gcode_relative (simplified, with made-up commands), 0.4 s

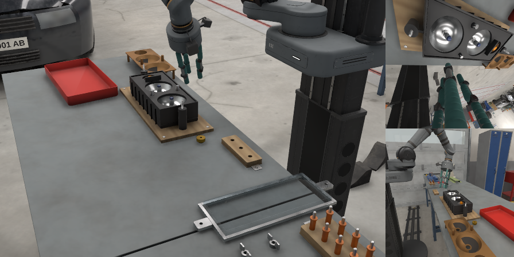R 396 -119 148, -28 -31 -91, 82 -57 -6, 39. Base. Camera 946 1074 667, -37 -80 -48, -91 42 0

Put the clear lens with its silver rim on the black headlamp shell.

G91 G1 X-29.6 Y71.2 Z0.3 A-5.3 B10.0 C22.5 S38.6
